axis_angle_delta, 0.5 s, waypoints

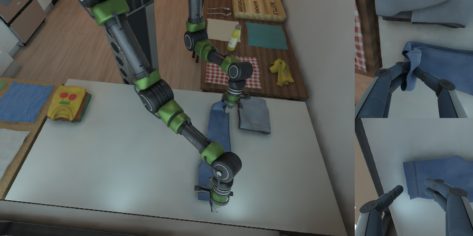R 691 -337 72, -2 5 -100, -58 81 5, 44, tips 0 -31 145, 12 30 147, -12 30 147. L 494 47 90, -14 18 -97, 57 -79 -23, 0, tips 0 6 142, 12 -7 145, -12 -8 146. Base. Camera 609 -499 838, -29 38 -88, 76 65 3

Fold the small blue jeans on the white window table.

right position: 0.0 0.0 0.0; thumb: 0.0 0.0 0.0; index: 0.0 0.0 0.0; middle: 0.0 0.0 0.0
left position: 0.2 -0.4 0.1; rotation: 0.83 0.55 -0.07 1.5; thumb: 0.0 -0.8 -0.4; index: 0.0 0.8 -0.4; middle: 0.0 1.0 -0.4
base: 0.0 0.0 0.0
